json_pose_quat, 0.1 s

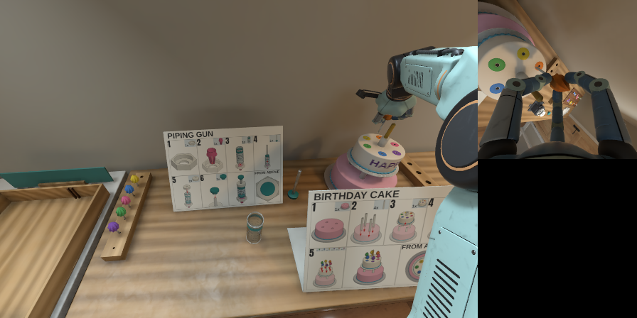R 588 -353 1114, 43 -50 -75, 19 -76 62, 24, tips 0 -19 147, 19 11 147, -16 10 146. Base. Head -6 42. Camera 60 201 1445, 73 -7 -67, -10 -100 0
{"arm": {"position": [0.588, -0.353, 1.114], "rotation": [0.304, 0.921, 0.162, 0.182], "gripper": 0.024, "thumb": [0.000, -0.019, 0.147], "index": [0.019, 0.011, 0.147], "middle": [-0.016, 0.010, 0.146]}, "base": [0.000, 0.000, 0.000], "head": [-0.098, 0.740]}

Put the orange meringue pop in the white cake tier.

{"arm": {"position": [0.592, -0.375, 1.105], "rotation": [0.314, 0.919, 0.145, 0.189], "gripper": 0.009, "thumb": [0.000, -0.007, 0.141], "index": [0.004, 0.001, 0.139], "middle": [-0.004, 0.003, 0.140]}}
